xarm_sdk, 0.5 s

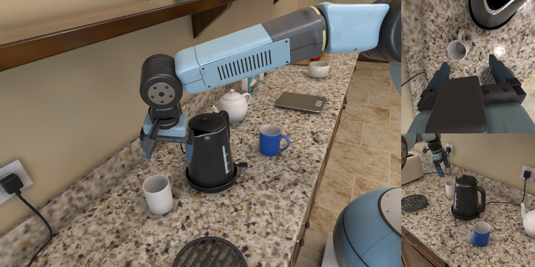R 468 -696 1130, -13 -21 -97, -46 88 -13, 94. Camera 836 -325 1514, -68 -49 -54, -53 84 -9
arm.set_servo_cartesian([467.8, -696.3, 1130.4, -172.2, -12.2, -153.9])
arm.set_gripper_position(850)

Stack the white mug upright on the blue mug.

arm.set_servo_cartesian([498.8, -744.9, 1049.3, -179.1, -20.6, -141.7])
